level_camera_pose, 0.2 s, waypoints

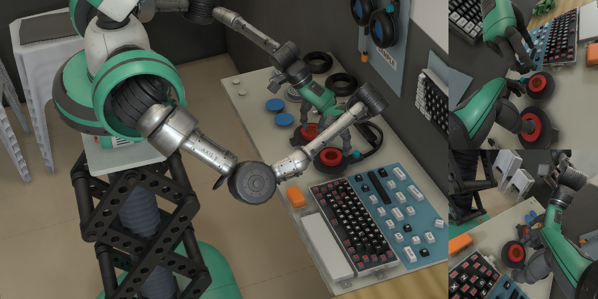R 182 1138 1278, 0 100 0, -52 0 86, 65, tips 15 7 124, 24 87 125, 6 86 125, -10 40 66, -21 39 60. L 154 1183 1391, 0 100 0, -86 0 52, 64, tips 15 -7 125, 23 -86 125, 6 -86 125, -10 -39 65, -21 -39 59. Base. Camera 1249, -6 66 75, 100 9 0
R546784569500600500448500586065t500500500i500500500m500500500r500500500l500500500 L538796598500600500414500552064t500500500i500500500m500500500r500500500l500500500 B500500500

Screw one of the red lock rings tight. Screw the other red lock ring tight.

R545790579500600500434500575065 L535798606500600500416500554064t500501500r500499501
